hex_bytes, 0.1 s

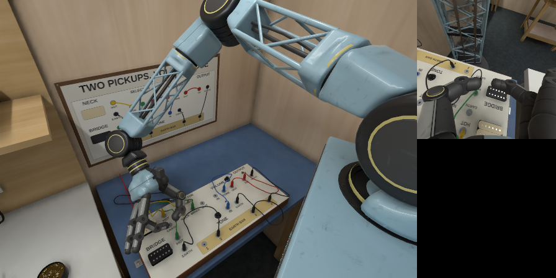R -97 575 373, 55 61 -58, -66 -12 -74, 18, tips 0 -22 157, 30 123 158, 0 19 160, -30 124 157. Base. Camera 724, 1 59 81, 100 -2 0

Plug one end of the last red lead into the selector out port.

81380D7B17617B0882E14800800800800800800800800800800800800800800800
